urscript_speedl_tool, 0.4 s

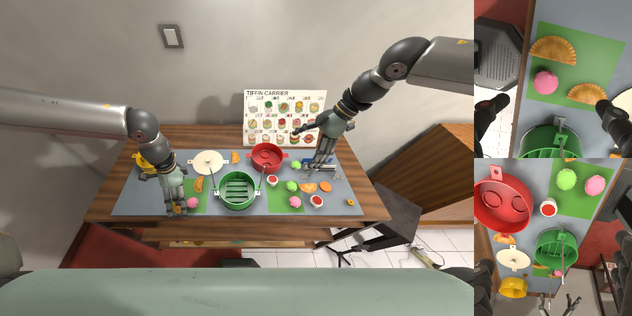R 240 421 374, -38 92 -4, 25 7 -97, 126, tips 0 -75 145, 23 74 147, 0 74 147, -23 74 147. L -215 555 282, 1 100 0, -15 0 99, 95, tips 0 57 145, 23 -103 129, 0 -55 147, -23 -103 129. Base. Head 0 52. Camera 699, 0 79 61, 100 0 0

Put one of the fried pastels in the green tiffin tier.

speedl(in_tool([-0.002, 0.001, 0.000, 0.00, 0.00, 0.00]), a=5) # right
rq_move(0) # right
set_thumb([0.000, 0.000, 0.000]) # right
set_index([0.000, 0.000, 0.000]) # right
set_middle([0.000, 0.000, 0.000]) # right
set_ring([0.000, 0.000, 0.000]) # right
speedl(in_tool([0.065, -0.005, 0.147, 0.00, 0.01, 0.23]), a=5) # left
rq_move(62) # left
set_thumb([0.000, 0.000, 0.000]) # left
set_index([0.000, 0.000, 0.000]) # left
set_middle([0.000, 0.000, 0.000]) # left
set_ring([0.000, 0.000, 0.000]) # left
set_base([0.000, 0.000, 0.000])
set_head([0.00, 0.00])
